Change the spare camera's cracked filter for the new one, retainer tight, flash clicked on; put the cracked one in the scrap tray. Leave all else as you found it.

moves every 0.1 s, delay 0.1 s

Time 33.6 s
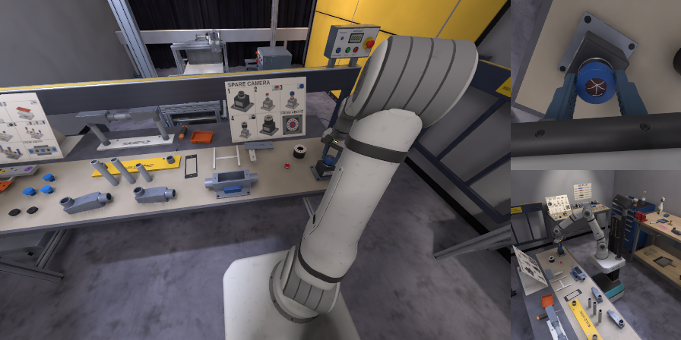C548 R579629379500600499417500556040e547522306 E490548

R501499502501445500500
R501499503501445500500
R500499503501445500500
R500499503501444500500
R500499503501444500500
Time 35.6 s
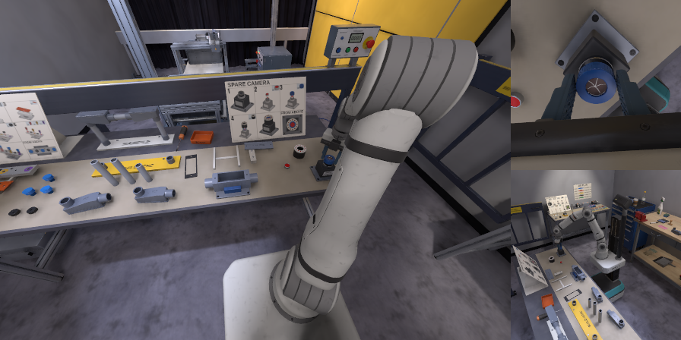C548 R579629379500600500581500441050e547522306 E490548

hold
R500500500500513500500
R500500500500535500500
R500500500500550500500
R500500500500555500500
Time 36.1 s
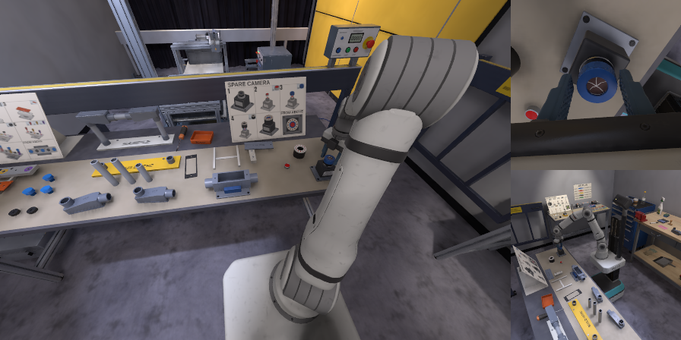C548 R579629379500600500547500412050e547522306 E490548

R500500500500555500500
R500500500500555500500
R500499500500555500500
R500499500500555501500
R500500500500555501500
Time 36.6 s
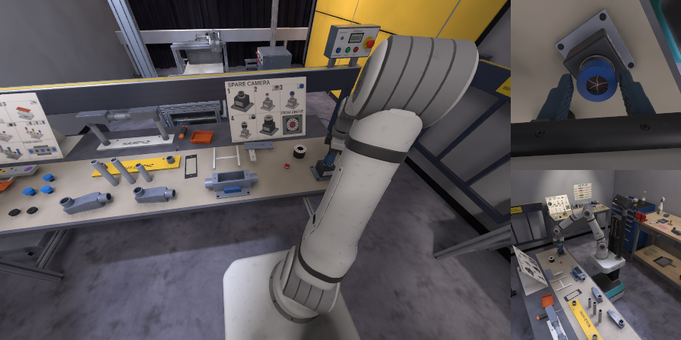C548 R579629379500600500448500415050e547522306 E490548

R501500500500555500500
R500500500500555500500
R500500500500555500500
R500500500500555501500
R500500500500555501500
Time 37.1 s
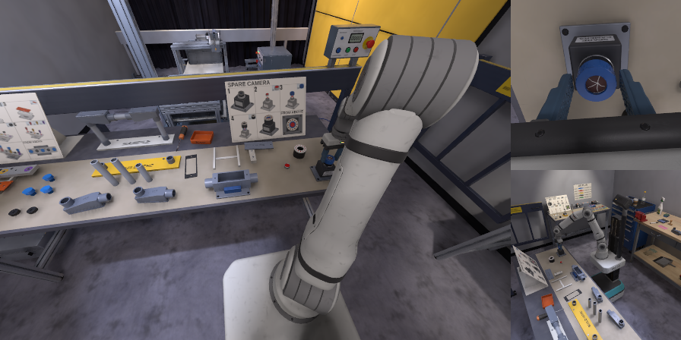C548 R579629379500600500400500502050e547522306 E490548

R500500500500555500500
R500500500500555500500
R500500500500556501500
R500499499500556501500
R500499500500555500500
